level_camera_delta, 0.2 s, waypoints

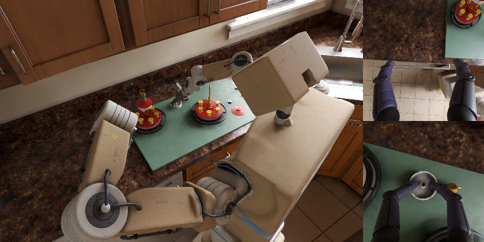R -69 877 1045, -41 81 43, 72 -1 70, 22, tips 0 -20 146, 0 19 146. L -265 623 495, -28 88 38, 81 0 58, 126, tips 0 75 146, 0 -74 147. Base. Camera 917, -3 70 71, 100 4 0

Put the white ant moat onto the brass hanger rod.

R500504499500500500501t500500500i500500500 L500500500500500500500 B500500500
